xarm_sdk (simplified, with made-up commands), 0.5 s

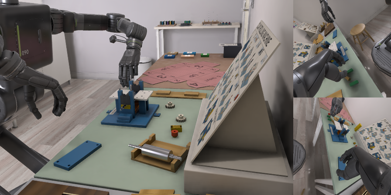R 343 -296 122, 0 0 -100, 64 77 0, 30, tips 15 25 125, 21 69 126, 4 69 125, -13 70 121, -28 72 110. L 415 133 73, 0 -6 -100, 0 100 -6, 20, tips 15 -30 124, 23 -65 125, 6 -65 125, -10 -40 65, -21 -39 58. Base. Camera 805 -880 402, -27 90 -34, 96 27 -5
right.set_servo_cartesian([343.4, -296.1, 121.6, 179.8, -0.2, 140.1])
right.set_gripper_position(262)
right.move_thumb(15.1, 24.6, 124.7)
right.move_index(20.7, 69.2, 125.8)
right.move_middle(3.9, 69.0, 125.4)
right.move_ring(-12.7, 69.7, 121.3)
right.move_little(-27.7, 71.8, 109.5)
left.set_servo_cartesian([415.4, 133.2, 72.6, -176.4, -0.1, -179.8])
left.set_gripper_position(176)
left.move_thumb(15.1, -30.2, 123.6)
left.move_index(23.2, -64.9, 125.0)
left.move_middle(6.3, -65.2, 124.7)
left.move_ring(-9.8, -40.1, 65.1)
left.move_little(-20.9, -39.4, 58.4)
base.move(0.0, 0.0, 0.0)

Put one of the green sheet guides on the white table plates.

right.set_servo_cartesian([343.2, -296.0, 121.9, 179.8, -0.1, 140.1])
right.set_gripper_position(257)
right.move_thumb(15.3, 24.6, 124.7)
right.move_middle(3.9, 68.8, 125.4)
right.move_ring(-12.7, 70.0, 122.1)
right.move_little(-27.7, 72.0, 109.5)
left.set_servo_cartesian([414.8, 133.0, 58.0, -176.4, 0.0, -179.8])
left.set_gripper_position(231)
left.move_thumb(14.5, -26.9, 124.4)
left.move_index(23.6, -67.5, 125.4)
left.move_middle(6.3, -67.3, 125.4)
left.move_ring(-9.9, -39.6, 66.2)
left.move_little(-20.9, -39.4, 59.8)
base.move(-0.1, 0.0, 0.0)
